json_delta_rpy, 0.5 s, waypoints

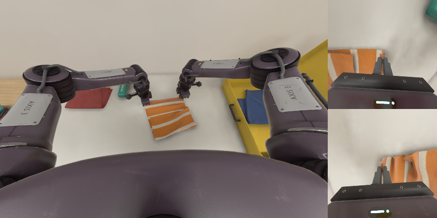R 586 -151 62, 15 3 -99, -97 -17 -15, 4. L 545 99 64, 15 3 -99, 96 22 15, 6. Base. Head -3 60. Camera 124 -4 703, 49 -3 -87, -5 -100 0

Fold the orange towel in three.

{"right": {"position": {"x": -22.5, "y": -7.9, "z": 21.7}, "rotation": {"roll": 0.8, "pitch": -4.8, "yaw": 1.9}, "grip": 0.00}, "left": {"position": {"x": -32.1, "y": -6.7, "z": 23.1}, "rotation": {"roll": 1.2, "pitch": -4.8, "yaw": 1.0}, "grip": 0.06}}
